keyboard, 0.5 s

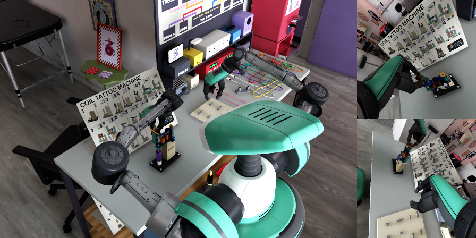R 148 831 1125, 0 100 0, -98 0 -21, 15, tips 15 26 125, 15 68 125, 6 43 74, -10 40 66, -21 39 59. L -92 849 951, 1 100 0, 77 -1 -64, 8, tips 15 -31 124, 15 -63 126, 7 -44 70, -10 -41 65, -21 -39 58. Base. Camera 1950, 0 65 76, 100 0 0

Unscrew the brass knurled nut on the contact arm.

R> x1 L> e57 x1 middle -1 0 2 ring 0 0 1
